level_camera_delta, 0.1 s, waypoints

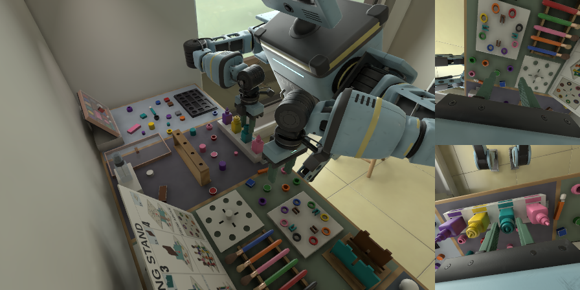R 99 568 706, 0 100 0, 56 0 -83, 37. L 156 494 408, 0 100 0, -85 0 -52, 48. Base. Camera 666, -2 68 73, 100 3 0

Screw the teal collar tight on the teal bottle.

R500500500500441500500 L500499500499500500500 B500500500
